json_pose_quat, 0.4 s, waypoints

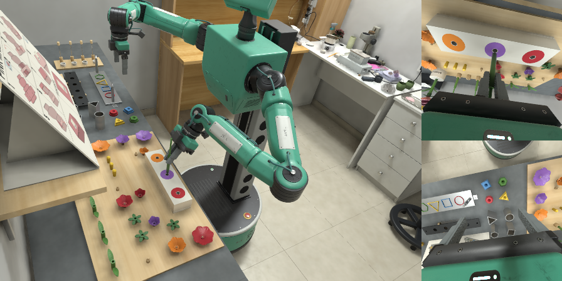R 496 -264 267, 0 0 -100, 2 100 0, 110. L 482 241 137, 57 0 -82, 1 100 1, 11. Base. Camera 881 1002 922, -47 -63 -62, -86 50 15
{"right": {"position": [0.496, -0.264, 0.267], "rotation": [0.001, 0.009, 1.000, 0.001], "gripper": 0.110}, "left": {"position": [0.482, 0.241, 0.137], "rotation": [0.300, 0.008, 0.954, 0.002], "gripper": 0.011}, "base": [0.000, 0.000, 0.000]}

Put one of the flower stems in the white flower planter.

{"left": {"position": [0.483, 0.241, 0.133], "gripper": 0.010}}
